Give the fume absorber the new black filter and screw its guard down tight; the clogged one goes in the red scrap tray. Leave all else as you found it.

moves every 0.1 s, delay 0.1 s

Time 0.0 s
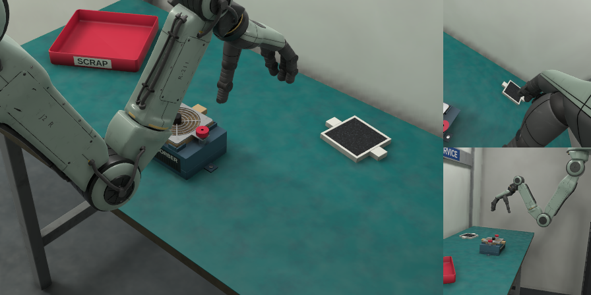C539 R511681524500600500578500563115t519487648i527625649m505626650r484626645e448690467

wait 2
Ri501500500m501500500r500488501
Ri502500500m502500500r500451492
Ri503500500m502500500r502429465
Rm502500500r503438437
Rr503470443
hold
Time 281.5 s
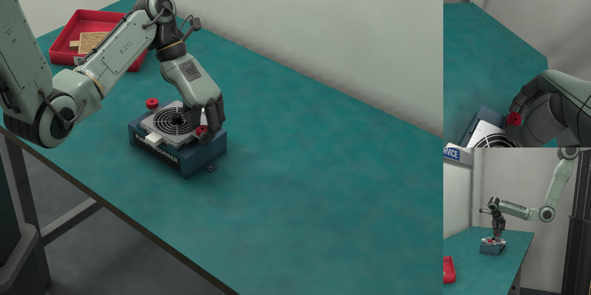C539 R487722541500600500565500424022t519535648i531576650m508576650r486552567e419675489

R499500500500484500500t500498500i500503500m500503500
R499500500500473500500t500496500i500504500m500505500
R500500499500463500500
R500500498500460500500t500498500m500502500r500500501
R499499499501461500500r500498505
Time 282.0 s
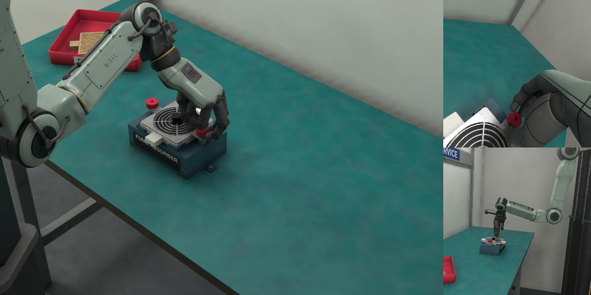C539 R487722541500600499590500456029t519532648i531580650m508581650r486552567e413677479

R499500500501463500500r501497508
R500500499501465499500t500499500r501497508
R500500499501468499500i500501500r501498507
R500500499501471500500r500499505
R500500499501472500500
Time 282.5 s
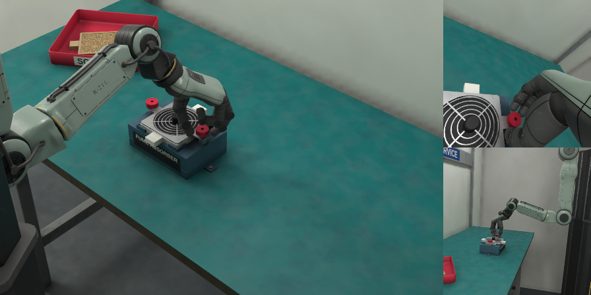C539 R487722541500600499597500523031t519531648i531581650m508581650r487549576e404678465

R501500500501473500500
R500500500500473500500
R500500500500473500500
R500500499500473500500
R500501499500473500500
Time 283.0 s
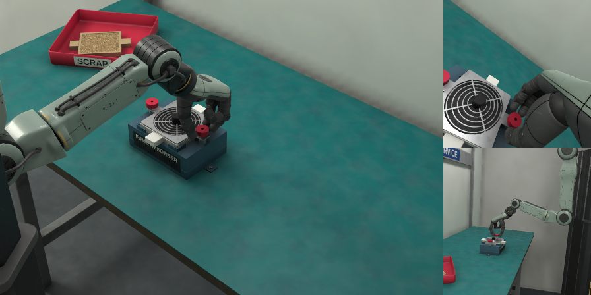C539 R487722541500600500569500572031t519531648i531582650m508581650r487548579e402678464

R501500500500472500500
R501500500500470500500
R501500499500468501500
R501500500500466501500
R501500500500462500500
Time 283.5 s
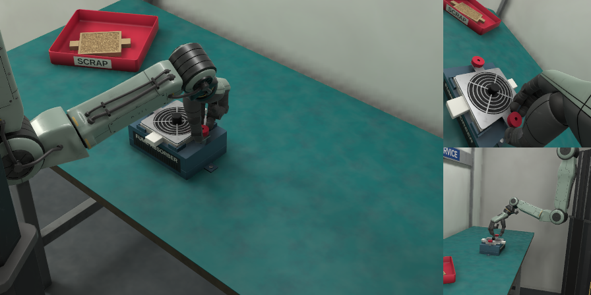C539 R487722541500600500519500598031t519531648i531582650m508581650r487548579e410678470

R501500500500460500500
R501500500499459501500
R501500500499458501500
R500500500499458501500
R500500501499462501500
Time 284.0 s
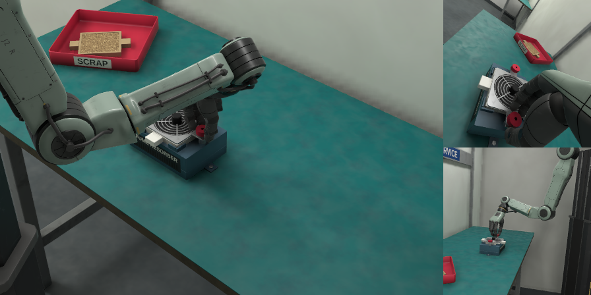C539 R488722541501600501445500584031t519531648i531582650m508581650r487548579e430675479

R500500500499478501500
R500499500499493500500
hold
hold
R500501500500501500500t500501500i500498500m500498500
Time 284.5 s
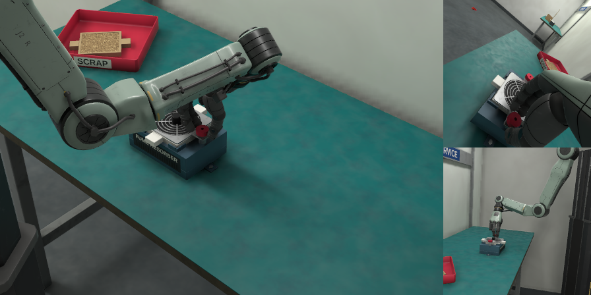C539 R488721541500600500424500565031t519531648i531582650m508581650r487548579e438671485

R500501500500503500500t500504500i500495500m500495500
R500500500499508500500i500495500
R499500500499514500500i500495500m500495500
R498500499500525500500t500503501i500496500m500496500
R499500499501536500500i500500499m500499500
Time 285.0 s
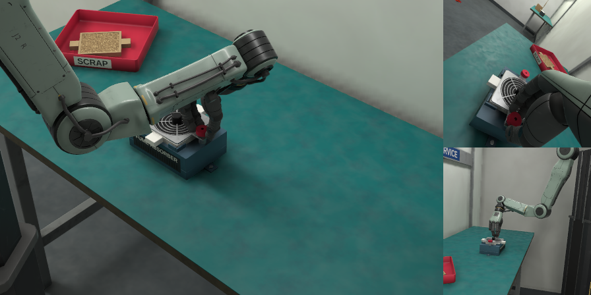C539 R488722541500600499433501574023t519534648i531577650m508577650r487548579e436672483

R500500499501541500500t500499500i500499499
R500500499500542500500t502512496i499493498m499493497r500500499
R499501500500541499500t503524491i498486496m499486494r500500496
R499500500500540499500t504532487i497482494m499482492
R499500500500537499500r500500496
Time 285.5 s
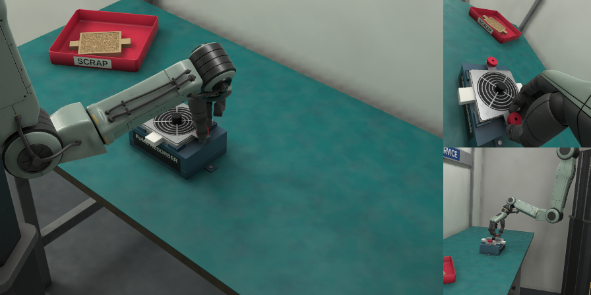C539 R487722541499600499508501600018t519537648i531574649m508575650r487548577e417677473

R499500500500533499500r500500497
R499499500500531499500t503529489r500500497
R500499500500530499500t503527490i498485495m499485494r500501497
R500500500500529499500t502525491i498486495m499486494r500501497
R499500500500528499500t502523492i498487496m499488495r500501497
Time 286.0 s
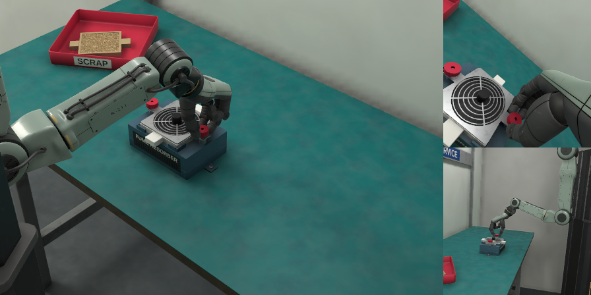C539 R487722541499600500564501577017t520538648i531574649m508575650r487549572e403678466

R499499500500527500500t501521493i498488496r500501497
R500500500500527500500t501520494i498489497m500489496
R500500500500527500500t501518494r500501498
R499500500499528500500i498490497m500490496r500502499
R499500500499529500500t501517495m500490496r500502499
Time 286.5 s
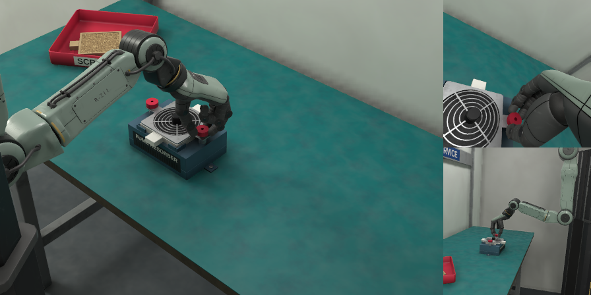C539 R487722541500600500592500540018t519537648i532574650m508575650r487550568e402678464

R499500500500531500500i498491497
R500500500500534500500i498490497
R499500500499536500500
R499500501499538501500
R500500501500540501500
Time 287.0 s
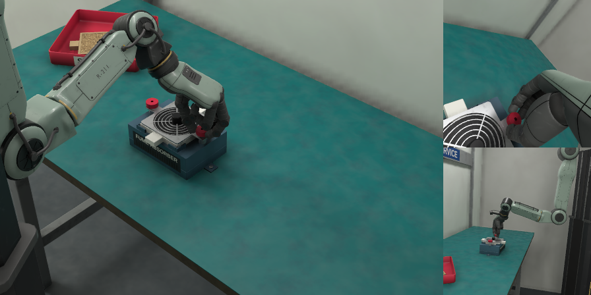C539 R487722541501600500596499472018t519537648i532574650m509575650r487552567e409678472

R500500500500542501500
R500500500499538501500
R499500501499522501500t501516495i498491497m499491496
R499500500
hold
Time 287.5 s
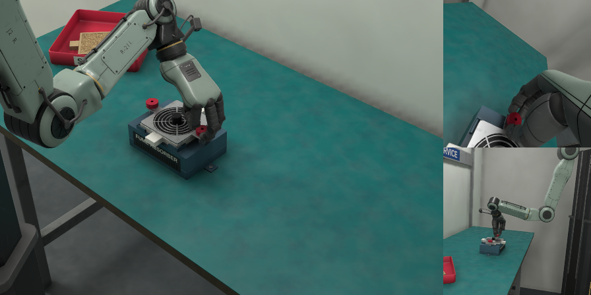C539 R487722541500600500564500423018t519537648i532574650m508575650r487552567e419675489

Rt501517495
Rt501512497i498493498m500494498
Rt500504499i499498499m500498499
Rt500499500i500501500m500501500
R499500500500498500500
